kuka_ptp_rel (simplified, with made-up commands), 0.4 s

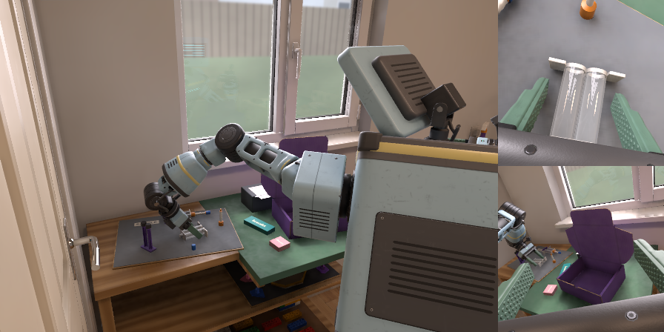R joints 69 17 -5 139 -99 78 5, 395 -64 1179, 28 96 -7, 96 -28 -4, 110. L joints 138 54 115 78 -103 -89 16, 225 688 828, 47 -39 -79, -64 -77 0, 69. Torso joints 388. Base. Camera -729 179 1484, 89 29 -36, 31 -95 1

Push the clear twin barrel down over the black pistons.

L: PTP_REL {A1 -0.55, A2 0.40, A3 0.84, A4 -0.44, A5 0.02, A6 0.41, A7 0.04}
